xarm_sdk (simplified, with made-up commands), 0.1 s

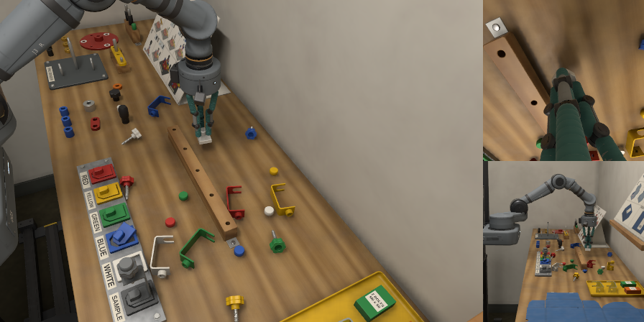R 596 183 66, 1 0 -100, 94 34 1, 17. Base. Camera 318 -529 672, 36 63 -69, 89 -46 4
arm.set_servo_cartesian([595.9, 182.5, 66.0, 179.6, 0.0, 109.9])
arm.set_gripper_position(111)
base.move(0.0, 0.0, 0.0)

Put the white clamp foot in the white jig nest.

arm.set_servo_cartesian([585.7, 171.3, 83.2, 179.8, -0.2, 90.3])
arm.set_gripper_position(1)
